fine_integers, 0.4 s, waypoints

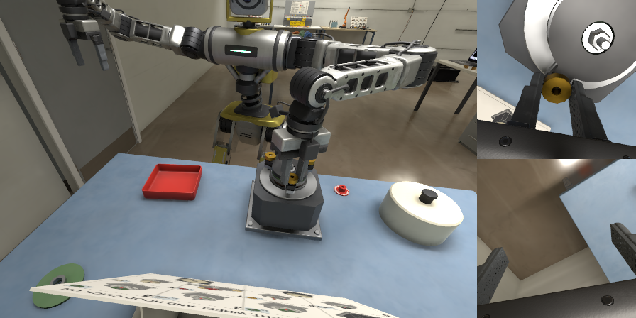R 350 -420 332, 0 0 -100, 7 100 0, 110. L 451 274 172, 0 0 -100, -66 75 0, 28. Base. Camera 870 303 498, -76 -30 -57, -38 92 2
35007,-42027,33179,1139,31353,23,11000,45138,27416,17159,11026,-29400,49,2828,0,0,0

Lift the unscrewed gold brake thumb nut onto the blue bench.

35013,-42013,33170,1140,31358,19,11000,45159,27537,17534,23006,-21384,65,1991,-21,0,3
